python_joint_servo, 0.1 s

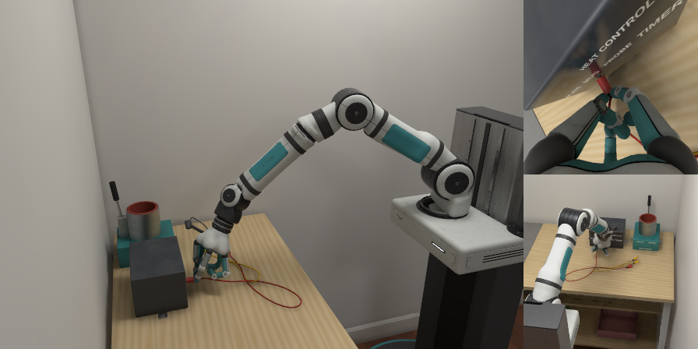R joints 13 49 85 -135 -24 -49, 785 -98 45, 51 17 -84, -86 10 -50, 39, tips 0 28 100, 8 0 147, 16 22 108, -16 21 108, -11 -2 147. Torso joints 642. Base. Camera 906 969 773, -26 -89 -37, -96 28 -1
arm.servo_j([0.234, 0.860, 1.475, -2.357, -0.422, -0.849])
arm.gripper.move(0.039)
arm.move_thumb(0.000, 0.028, 0.100)
arm.move_index(0.008, 0.000, 0.147)
arm.move_middle(0.016, 0.022, 0.108)
arm.move_ring(-0.016, 0.021, 0.108)
arm.move_little(-0.011, -0.002, 0.147)
torso.move(0.642)
base.move(0.000, 0.000, 0.000)

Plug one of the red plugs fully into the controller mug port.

arm.servo_j([0.233, 0.862, 1.471, -2.356, -0.420, -0.848])
arm.gripper.move(0.038)
arm.move_index(0.015, -0.002, 0.148)
arm.move_middle(0.016, 0.022, 0.109)
arm.move_ring(-0.016, 0.022, 0.109)
arm.move_little(-0.019, -0.004, 0.147)
